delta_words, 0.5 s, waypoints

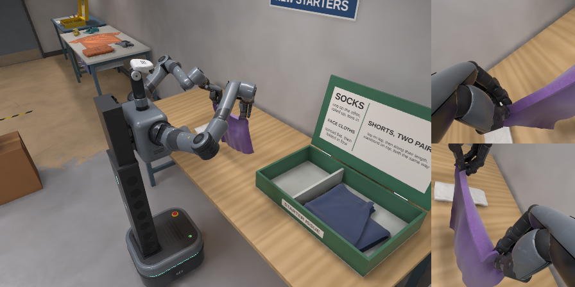R 95 762 1368, -8 100 2, 15 -1 99, 0, tips 14 35 123, 24 49 125, 6 48 125, -13 48 121. L -43 770 1540, 0 100 1, -79 0 -61, 0, tips 17 -46 120, 25 -59 125, 6 -57 124, -13 -51 121. Base. Camera 1076, -3 56 83, 100 6 0

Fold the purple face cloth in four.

R left 21 down 16 near 11 tipaway 2 cw 9 tipleft 10t509538479i498475487m500487492r500500500 L left 18 down 9 near 11 tipaway 0t506471483i498526488m500512495r500499500 B500500500
